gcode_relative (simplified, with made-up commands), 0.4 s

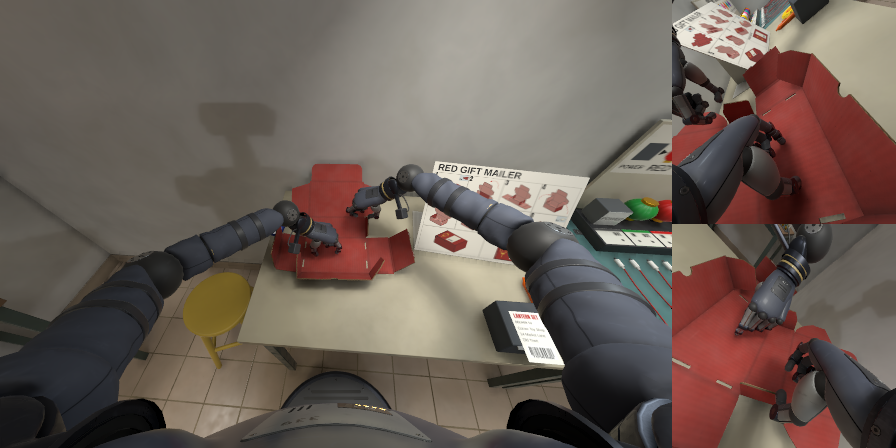R 633 -89 873, 17 2 -99, 11 99 4, 18, tips 17 23 106, 17 69 108, 6 43 74, -10 40 66, -21 39 60. L 540 31 797, 1 -1 -100, -12 99 -1, 36, tips 15 -11 124, 15 -81 125, 6 -44 73, -10 -40 65, -21 -39 58. Base. Head 0 50. Camera 121 0 1443, 64 0 -76, 0 -100 0

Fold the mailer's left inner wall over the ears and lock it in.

T1 G91 G1 X5.7 Y-17.1 Z2.6 A-3.5 B-1.4 C3.4 S9.9
T1 M100 (thumb) 0.0 3.9 -0.4
T1 M100 (index) 0.4 -4.3 -1.4
T1 M100 (middle) 0.0 0.0 -1.1
T1 M100 (ring) 0.1 -0.1 -1.5
T1 M100 (little) 0.1 -0.2 -1.3
T2 G91 G1 X0.0 Y0.0 Z0.0 A0.0 B0.0 C0.0 S49.8
